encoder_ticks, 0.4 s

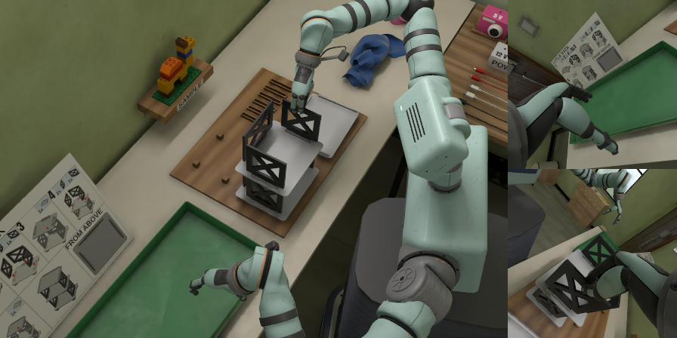R joints 83 102 -58 122 -66 72 122, 401 -241 264, -3 4 -100, 25 97 3, 2, tips 13 31 104, 16 46 105, 4 45 105. L joints 52 76 -13 125 106 -115 89, 483 284 245, 0 0 -100, -100 0 0, 81, tips 13 10 103, 18 -89 104, 3 -90 105. Torso joints 190. Base. Camera 308 810 1478, 11 -57 -82, -98 -21 1
2992,3208,1393,3430,1300,2872,3431,2,13,31,104,16,46,105,4,45,105,2643,2908,1900,3475,3255,739,3064,81,13,10,103,18,-89,104,3,-90,105,190,0,0,2048

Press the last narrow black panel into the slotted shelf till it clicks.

2986,3207,1390,3434,1299,2862,3432,0,13,47,97,16,34,100,4,41,103,2643,2908,1899,3475,3255,739,3064,81,13,10,103,18,-89,104,3,-90,105,190,0,0,2048
